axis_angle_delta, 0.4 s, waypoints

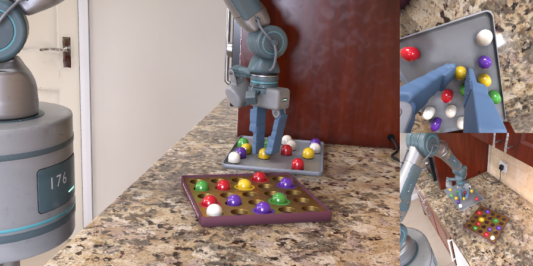R 523 290 25, -1 0 -100, -88 48 1, 24. Camera 727 -976 361, -26 94 -23, 96 27 2

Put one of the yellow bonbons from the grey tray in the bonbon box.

position: 0.1 0.0 1.4; gripper: 2.3
